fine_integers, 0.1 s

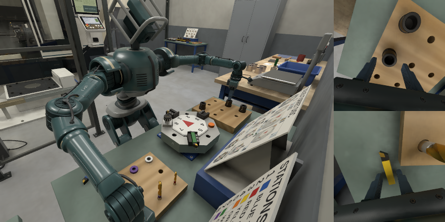R 556 -504 825, 12 1 -99, -8 100 0, 34. L 471 435 918, 0 0 -100, 12 -99 0, 60. Base. Camera 687 -593 1350, -51 69 -51, 79 61 4
55636,-50431,82516,-1170,30181,40,3435,47118,43513,91824,31348,1883,17,5986,0,0,0

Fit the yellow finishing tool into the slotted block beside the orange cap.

55636,-50430,82229,-1177,30185,28,3435,47116,43512,91827,31348,1884,18,5986,-20,-7,0
